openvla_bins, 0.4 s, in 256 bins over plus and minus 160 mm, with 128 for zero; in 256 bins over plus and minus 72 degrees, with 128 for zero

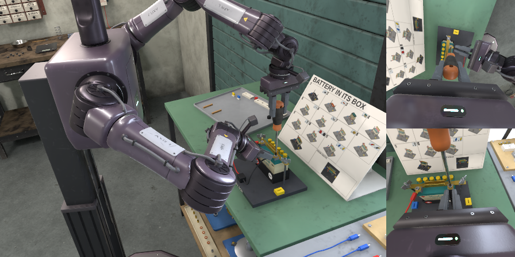R 250 90 1104, 79 33 51, 33 47 -82, 8. L 266 -55 1033, 7 84 53, -91 27 -30, 31. Base. Camera 814, -8 -85 -52

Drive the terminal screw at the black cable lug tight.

128 128 128 128 128 128 0 131 128 127 135 197 170 50 128 128 128
